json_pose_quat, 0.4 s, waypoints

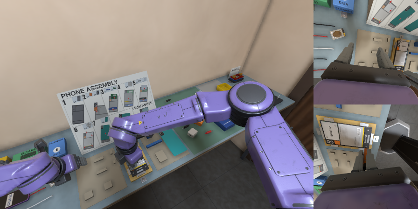R 425 13 893, 1 0 -100, -84 -54 -1, 11. L 455 224 909, 49 -3 -87, 22 -96 15, 70. Base. Camera 131 -19 1450, 73 -17 -66, -22 -97 0
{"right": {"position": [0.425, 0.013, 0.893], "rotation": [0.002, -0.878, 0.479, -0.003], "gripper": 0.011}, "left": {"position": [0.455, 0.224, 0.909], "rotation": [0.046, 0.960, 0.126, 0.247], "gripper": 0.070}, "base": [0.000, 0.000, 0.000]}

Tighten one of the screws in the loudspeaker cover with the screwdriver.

{"right": {"position": [0.423, 0.012, 0.890], "rotation": [0.001, -0.606, 0.796, -0.001], "gripper": 0.000}, "left": {"position": [0.456, 0.224, 0.909], "rotation": [0.047, 0.960, 0.126, 0.246]}}
